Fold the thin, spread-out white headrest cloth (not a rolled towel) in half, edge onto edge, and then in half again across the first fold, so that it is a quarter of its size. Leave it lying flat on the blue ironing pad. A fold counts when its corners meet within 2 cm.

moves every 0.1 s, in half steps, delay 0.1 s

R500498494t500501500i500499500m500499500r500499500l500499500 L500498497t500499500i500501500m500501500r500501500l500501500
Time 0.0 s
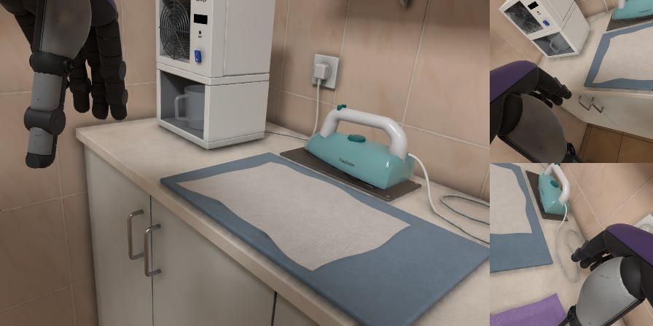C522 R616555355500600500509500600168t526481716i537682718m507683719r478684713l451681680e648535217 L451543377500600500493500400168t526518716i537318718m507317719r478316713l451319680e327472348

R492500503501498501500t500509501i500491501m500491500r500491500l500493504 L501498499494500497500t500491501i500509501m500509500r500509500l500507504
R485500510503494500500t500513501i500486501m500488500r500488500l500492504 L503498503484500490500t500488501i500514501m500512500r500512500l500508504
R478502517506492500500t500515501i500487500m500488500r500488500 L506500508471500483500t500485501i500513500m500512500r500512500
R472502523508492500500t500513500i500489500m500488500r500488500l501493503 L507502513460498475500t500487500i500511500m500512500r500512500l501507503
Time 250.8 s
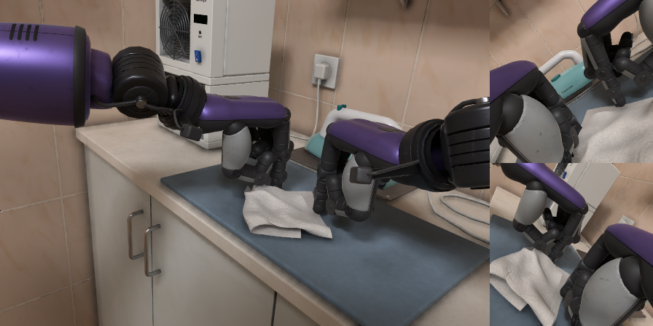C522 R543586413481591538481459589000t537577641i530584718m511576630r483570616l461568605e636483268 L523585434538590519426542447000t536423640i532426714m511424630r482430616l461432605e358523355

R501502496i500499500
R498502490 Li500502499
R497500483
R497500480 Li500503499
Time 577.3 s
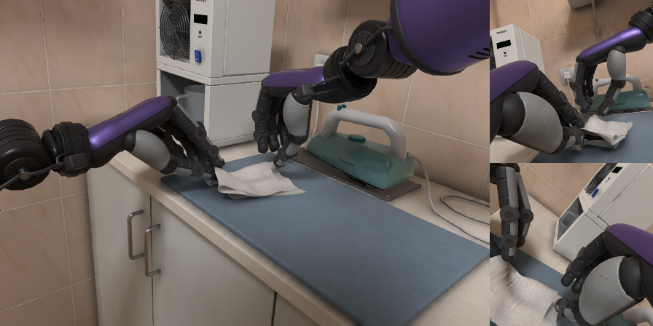C522 R522575456488595530451468581026t527556718i537608719m507608719r478609713l451613691e596460308 L488579437575560528473567431000t525431719i536409720m507412719r478412712l452409692e328589325

R527474487500508506500
R531480485497506506500
R532488484496506504500e523534502
R531492485496506504500e518532504
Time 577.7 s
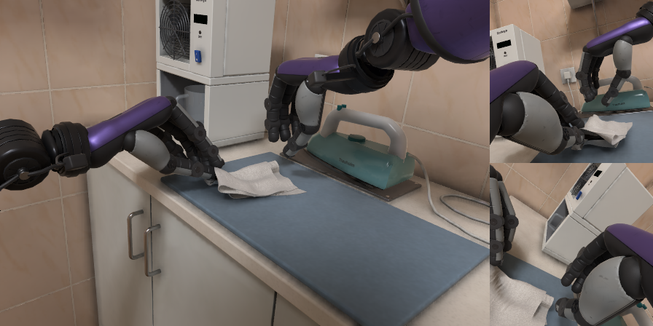C522 R528569454486594531458465584026t527556718i537608719m507608719r478609713l451613691e598455303 L488579437575560528473567431000t525431719i536409720m507412719r478412712l452409692e328589325

R521494487496504504500e516534507 L500498497
R518496490497502503500
R510496493499502501500
hold
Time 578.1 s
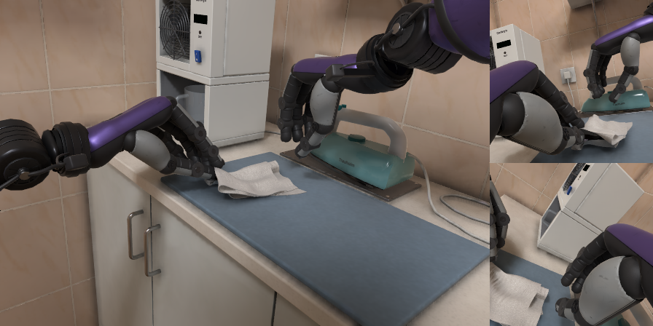C522 R534568452483594530462466586026t527556718i537608719m507608719r478609713l451613691e602455299 L488579437575560528473567431000t525431719i536409720m507412719r478412712l452409692e328589325

hold
hold
hold
hold
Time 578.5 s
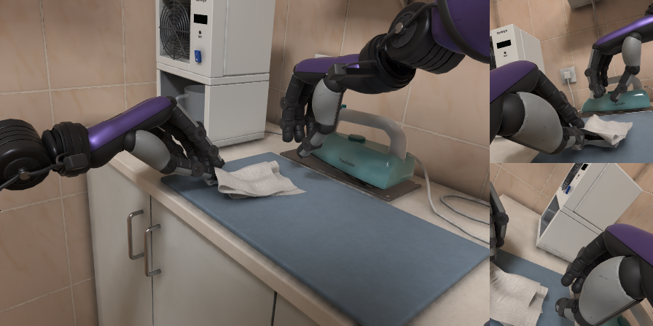C522 R534568451483594530462466586026t527556718i537608719m507608719r478609713l451613691e602454299 L488579437575560528473567431000t525431719i536409720m507412719r478412712l452409692e328589325

R499496499
R500496497
R500496497
hold
hold
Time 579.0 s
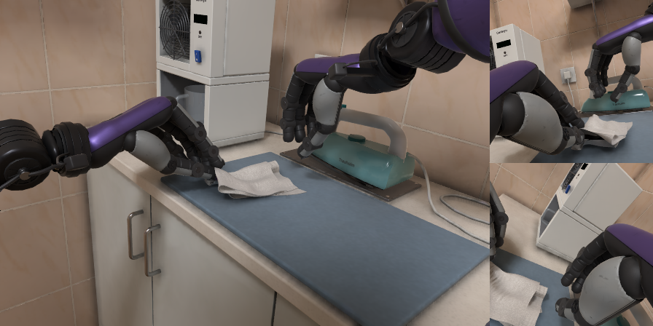C522 R534568451483594530462466586026t527556718i537608719m507608719r478609713l451613691e602455299 L488579437575560528473567431000t525431719i536409720m507412719r478412712l452409692e328589325

hold
Rt507502500i500508502m500501501
Rt548523494i503546503m499521507r499510503l500502500
Rt579554473i506592487m498577507r496547506l493520501
Rt576581445i508612463m499625482r493595493l485553493
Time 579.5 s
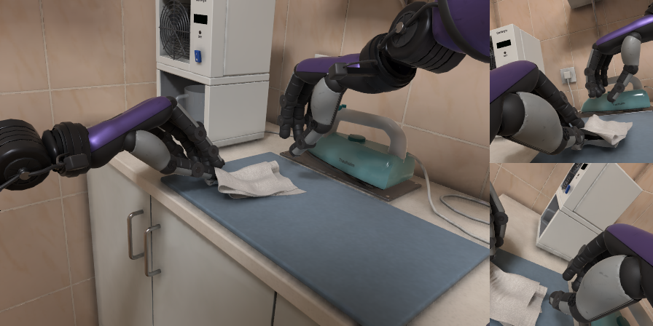C522 R534568451483594530462466586037t560569716i539640723m507623725r478617715l451614691e602455299 L488579437575560528473567431000t525431719i536409720m507412719r478412712l452409692e328589325

Rt531591428i506586454m501615463r494610469l481578475
Rt491573439i503545466m502578453r496587456l484568466
Rt486537466i501517483l493544468
Rt493508493i498500501m501511489
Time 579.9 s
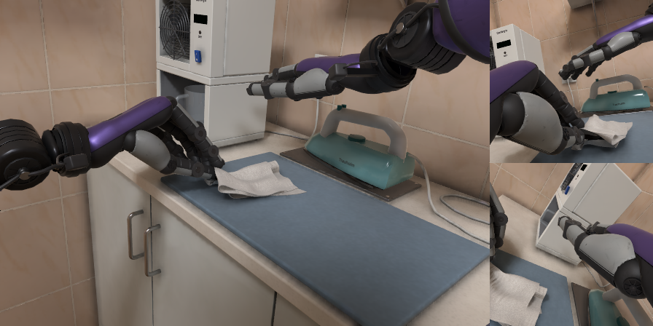C522 R534568452483594530462466586053t609674634i546745675m507762685r470743682l429701663e602455299 L488579437575560528473567431000t525431719i536409720m507412719r478412712l452409692e328589325

Rt501484513i489461532m499465525r500487510l500504496
Rt489462524i482403551m499381537r503424536l503470521
Rt469441520i488361537m501327482r509347505l518394523
Rt446429501i496387511m504361419r512350436l530365469
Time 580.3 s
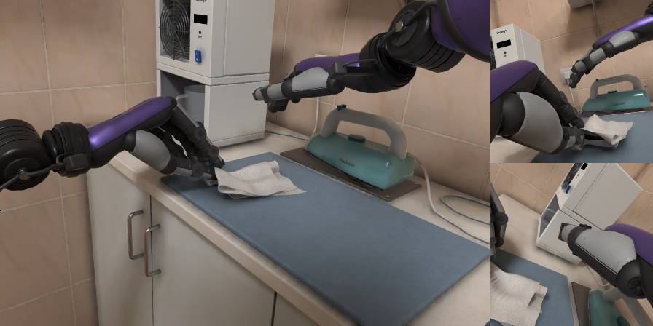C522 R534568451484594529462467586001t597650652i530677719m507678719r472695707l431690669e602454299 L488579437575560528473567431000t525431719i536409720m507412719r478412712l452409692e328589325

Rt451442487i501436494m500438420r509411412l525402432
Rt469464488i501483496m501489461l517468436
Rt486486495i500495499m501499491l504498473
Rt495498495i501494498r500501491l501500491
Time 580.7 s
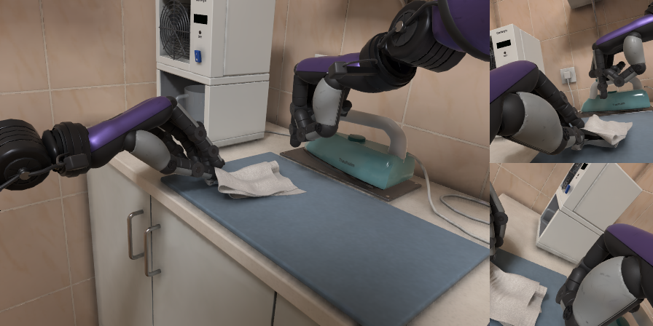C522 R535568451484594529462466586000t544580646i530589720m510577633r483569623l461567610e601454299 L488579437575560528473567431000t525431719i536409720m507412719r478412712l452409692e328589325

R496504499501502501500t497497498m501499498r500501493l500501497
R496512501503508506500t497497498i500501500
R496520504506514508500t496498497i500499500
R497528506507518510500e474524539
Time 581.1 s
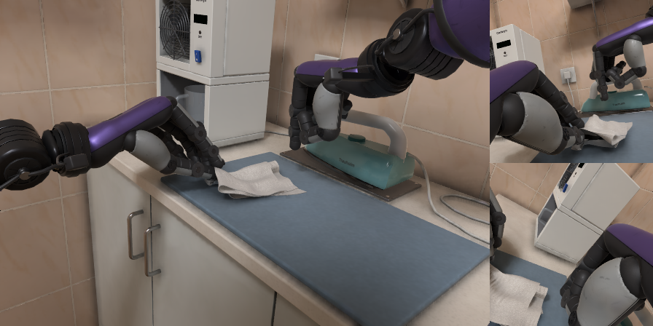C522 R534570452482593531467464587000t539577643i530585718m511576630r483570616l461568605e600454300 L488579437575560528473567431000t525431719i536409720m507412719r478412712l452409692e328589325

R496532504507518507500e486540537
R500538503504514504500e495552537
R500540500503510503500e499558535
R496538499e506564531
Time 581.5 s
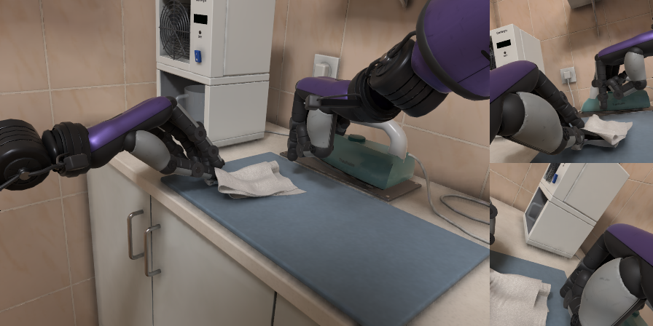C522 R534577454481591537479459589000t537577641i530584718m511576630r483570616l461568605e598456303 L488579437575560529473567431000t525431719i536409720m507412719r478412712l452409692e328589325

R494536494
R493526490
R488516486e503544520
R488506486
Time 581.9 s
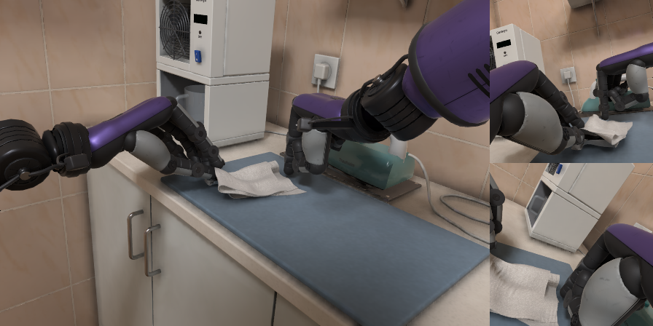C522 R532585453481591538480459589000t537577641i530584718m511576630r483570616l461568605e600462305 L489579437575560528473567431000t525431719i536409720m507412719r478412712l452409692e328589325

R493500490
R494496494
hold
hold
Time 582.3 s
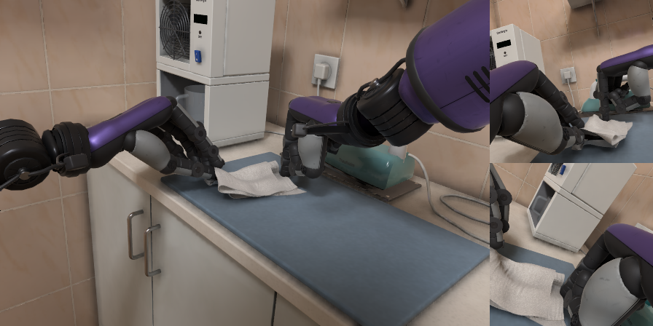C522 R531586452481591538480458589000t537577641i530584718m511576630r483570616l461568605e602464305 L488579437575560528473567431000t525431719i536409720m507412719r478412712l452409692e328589325

hold
hold
R499492496
R500490494
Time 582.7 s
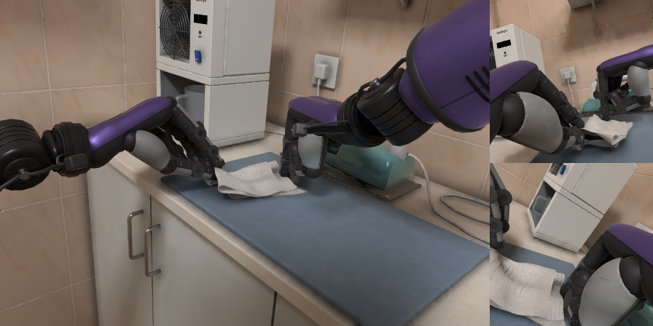C522 R531586452481591538480459589000t537577641i530584718m511576630r483570616l461568605e601464305 L488579437575560528473567431000t525431719i536409720m507412719r478412712l452409692e328589325

R500490492
R497494489
R496498487
R497500489
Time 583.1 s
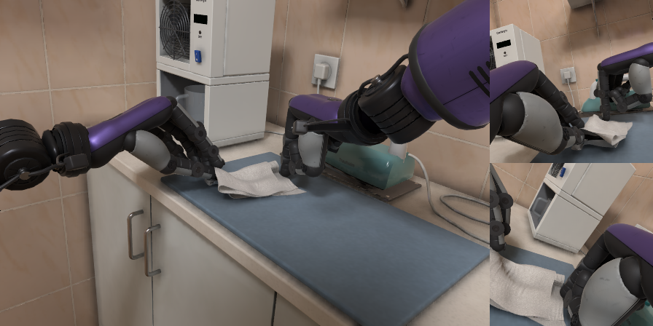C522 R530584450481591538480459589000t537577641i530584718m511576630r483570616l461568605e602462304 L489579437575560528473567431000t525431719i536409720m507412719r478412712l452409692e328589325

R498498490
R498498490
hold
hold
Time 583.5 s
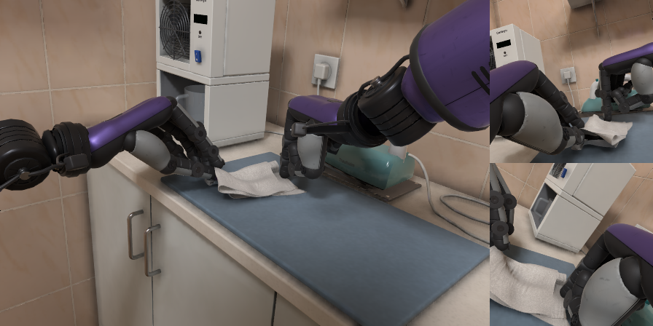C522 R530585448481590538480458589000t537577641i530584718m511576630r483570616l461568605e602462303 L488579437575560528473567431000t525431719i536409720m507412719r478412712l452409692e328589325

hold
hold
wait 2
R500500497
hold
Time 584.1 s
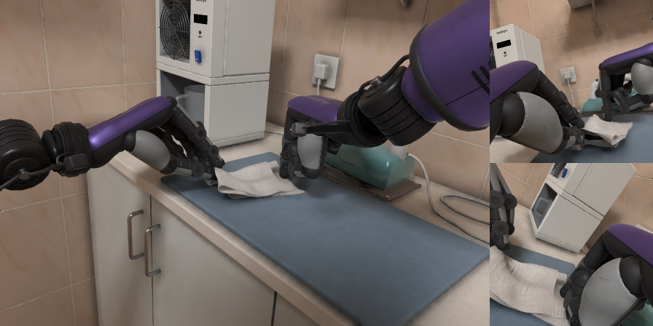C522 R530585449481591538480459589000t537577641i530584718m511576630r483570616l461568605e602462303 L488579437575560528473567431000t525431719i536409720m507412719r478412712l452409692e328589325

R500502497
hold
R500502497
hold
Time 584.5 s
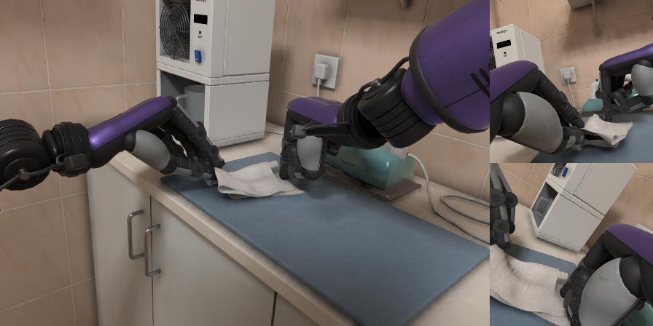C522 R530585448481591538480459589000t537577641i530584718m511576630r483570616l461568605e602462303 L488579437575560528473567431000t525431719i536409720m507412719r478412712l452409692e328589325

hold
R499500499
hold
R500500497
R500500497
hold
Ri499501500
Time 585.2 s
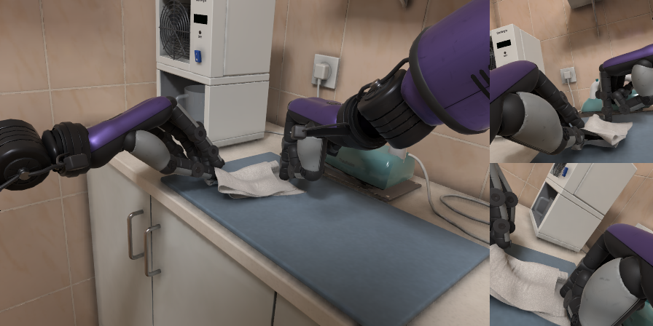C522 R530586448481591538480459589000t537577641i530584718m511576630r483570616l461568605e603463303 L488579437575560528473567431000t525431719i536409720m507412719r478412712l452409692e328589325

R498500493
R498500487
R498500484i500499500
R497500483
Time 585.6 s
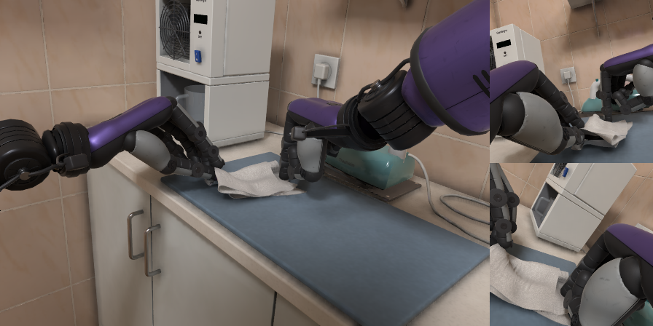C522 R530586447481590538480458589000t537577641i530586719m511576630r483570616l461568605e603463303 L488579437575560528473567431000t525431719i536409720m507412719r478412712l452409692e328589325

R496500485i500497499
R497500486i500496499
R498500484i500496498
R498500484i501495498
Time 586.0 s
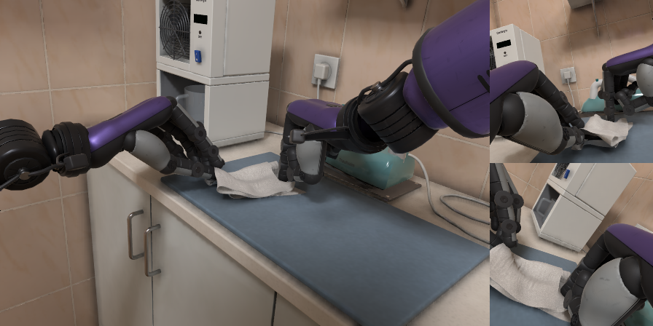C522 R529586445481590539480458589000t537577641i530586719m511576630r483570616l461568605e604462302 L488579437575560528473567431000t525431719i536409720m507412719r478412712l452409692e328589325

hold
hold
hold
Ri499502501
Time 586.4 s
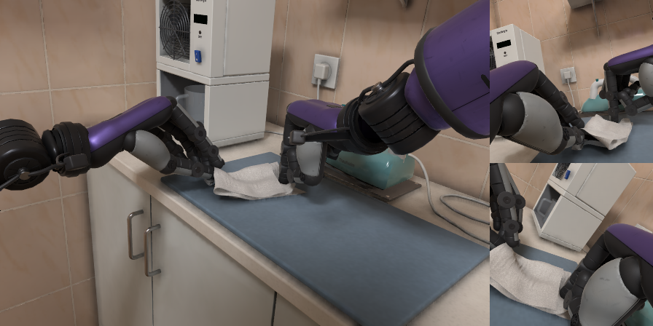C522 R529586443481590538480458589000t537576641i531580717m511576630r483570616l461568605e604461301 L488579437575560528473567431000t525431719i536409720m507412719r478412712l452409692e328589325

hold
R500492497i499503501
R499484496i499503501
R501474501i499503501
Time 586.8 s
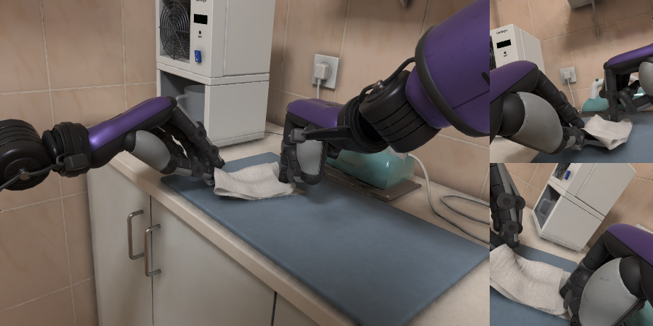C522 R529585443481591538480458589000t537577641i530582717m511576630r483570616l461568605e604461301 L488579437575560528473567431000t525431719i536409720m507412719r478412712l452409692e328589325

R503464511e489506514
R507464524e486512520
R510474532i500499500
R510486535499500501500
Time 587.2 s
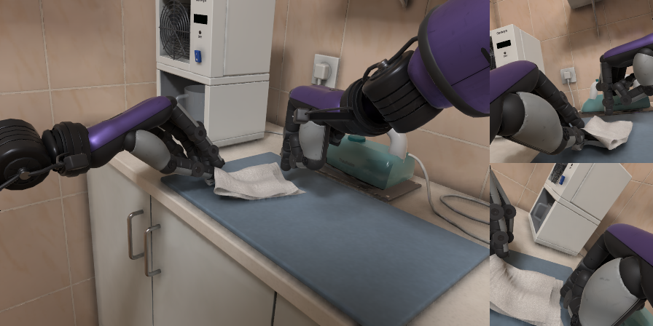C522 R530579447481591538480459589000t537577641i530584718m511576630r483570616l461568605e604459300 L488579437575560528473567431000t525431719i536409720m507412719r478412712l452409692e328589325

R510490532
R510492527
R506494520
R503496511
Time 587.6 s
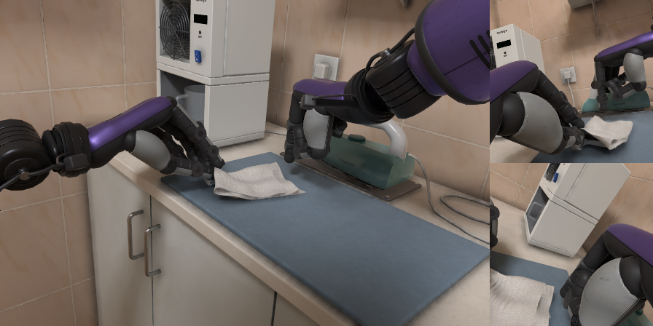C522 R532577454480591536480460590000t537577641i530583718m511576630r483570616l461568605e601459303 L488579437575560529473567431000t525431719i536409720m507412719r478412712l452409692e328589325

hold
hold
hold
hold
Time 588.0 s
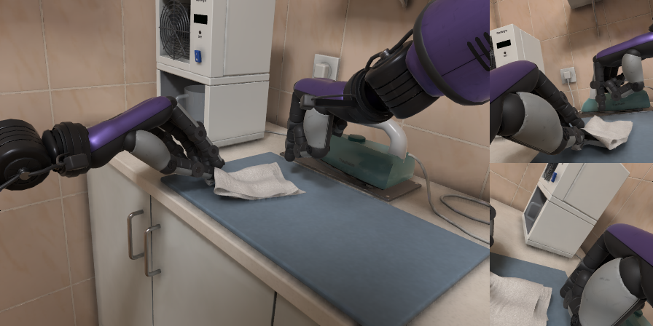C522 R532577455481591537480459589000t537577641i530583718m511576630r483570616l461568605e601460303 L488579437575560528473567431000t525431719i536409720m507412719r478412712l452409692e328589325

hold
R501498499
R501498499
R501498499
hold
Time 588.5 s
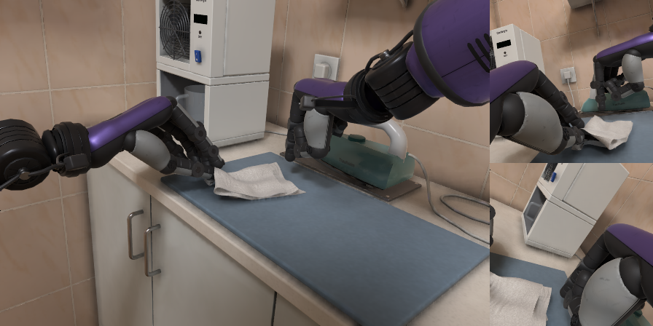C522 R533577455481591537481459589000t537577641i530583718m511576630r483570616l461568605e601461303 L488579437575560528473567431000t525431719i536409720m507412719r478412712l452409692e328589325

hold
hold
R507502490
R512508481
R517514471501500499500
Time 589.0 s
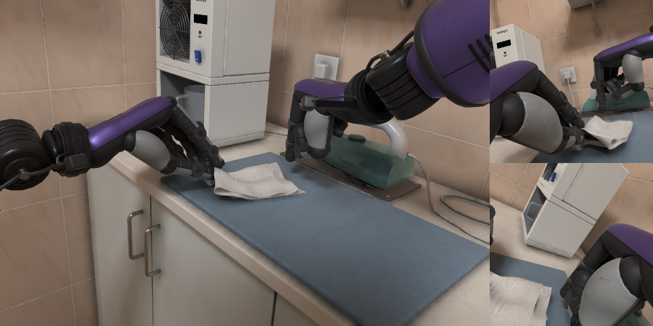C522 R533578455481591537481459589000t537577641i530583718m511576630r483570616l461568605e602461303 L488579437575560528473567431000t525431719i536409720m507412719r478412712l452409692e328589325

R515520467
R512524467
R505526469
R501520476
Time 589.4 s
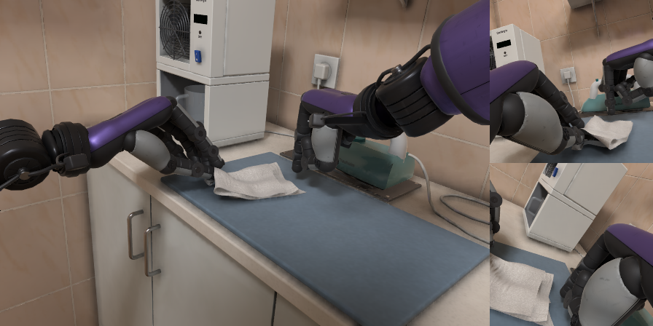C522 R536582449482591538480458589000t537577641i530583718m511576630r483570616l461568605e608464299 L488579437575560528473567431000t525431719i536409720m507412719r478412712l452409692e328589325

R495512482
hold
R499500496
hold
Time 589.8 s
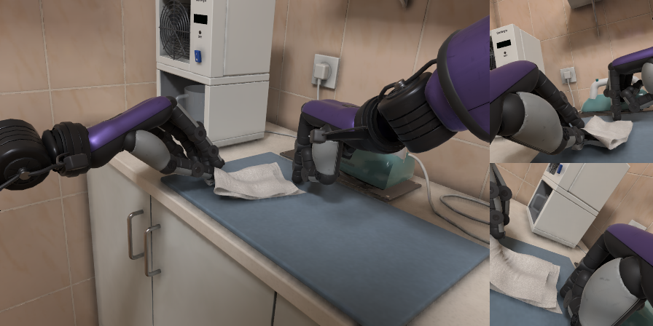C522 R536586445481591538481458589000t537577641i530583718m511576630r483570616l461568605e610466298 L488579437575560528473567431000t525431719i536409720m507412719r478412712l452409692e328589325

hold
R497496494
R493496490
R490496490
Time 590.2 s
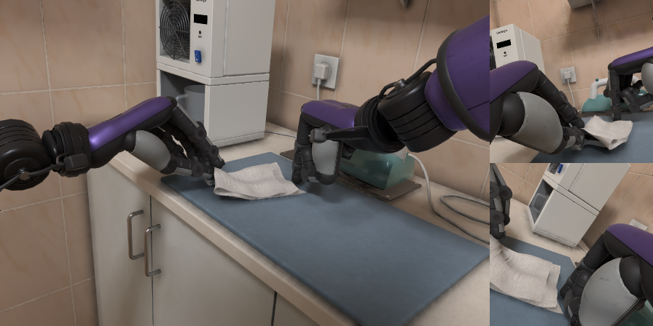C522 R536586445481591538480459589000t537577641i530583718m511576630r483570616l461568605e610466298 L488579437575560528473567431000t525431719i536409720m507412719r478412712l452409692e328589325

R489498492
R489498495e474506530
R489498497e471502530
R487496502e475508529
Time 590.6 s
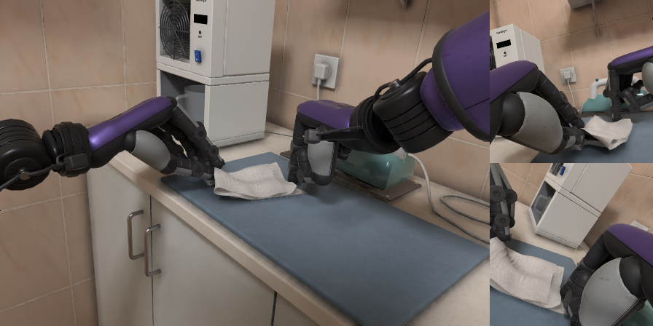C522 R534586444481591538481459589000t537577641i530583718m511576630r483570616l461568605e609464298 L489579437575560528473567431000t525431719i536409720m507412719r478412712l452409692e328589325

R490498504e479518530
R493498504e481518529
R494496503e483518526
Ri500501500e485520524
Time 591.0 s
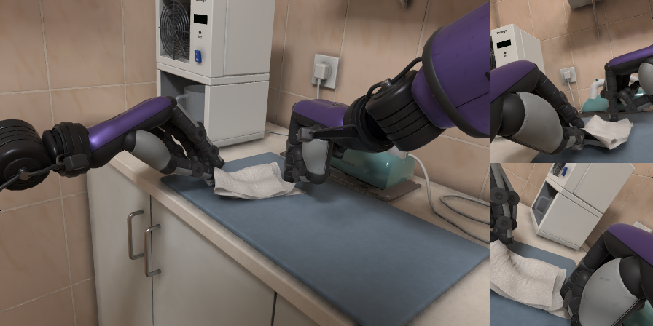C522 R532586445481591537480459589000t537577641i530583718m511576630r483570616l461568605e606463300 L488579437575560528473567431000t525431719i536409720m507412719r478412712l452409692e328589325

hold
hold
Ri500499500
Ri500500501
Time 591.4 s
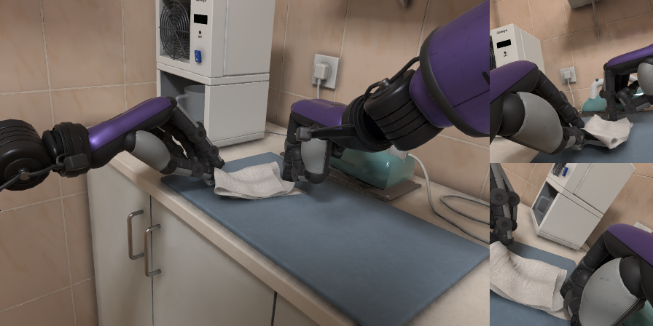C522 R531586445481591538480459589000t537577641i530584718m511576630r483570616l461568605e606463300 L488579437575560528473567431000t525431719i536409720m507412719r478412712l452409692e328590325

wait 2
Ri499503501
hold
Ri499504501
R500500497
